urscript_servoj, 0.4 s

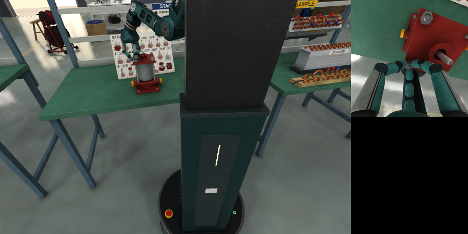R joints -40 30 77 27 -80 133, 441 362 991, 2 -3 -100, -3 -100 3, 13, tips 0 -15 153, 12 7 153, -14 8 152. Torso joints 823. Base. Camera -538 124 1328, 79 2 -62, 0 -100 -3
servoj([-0.6998, 0.5299, 1.3368, 0.4756, -1.3946, 2.3258])
rq_move(232)
set_thumb([0.000, -0.015, 0.153])
set_index([0.012, 0.007, 0.153])
set_middle([-0.014, 0.008, 0.152])
set_torso([0.823])
set_base([0.000, 0.000, 0.0000])

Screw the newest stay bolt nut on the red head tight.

servoj([-0.6786, 0.5695, 1.2600, 0.5862, -1.4980, 2.0699])
rq_move(221)
set_thumb([0.000, -0.019, 0.152])
set_index([0.015, 0.009, 0.152])
set_middle([-0.017, 0.009, 0.151])
set_base([0.000, 0.000, 0.0002])
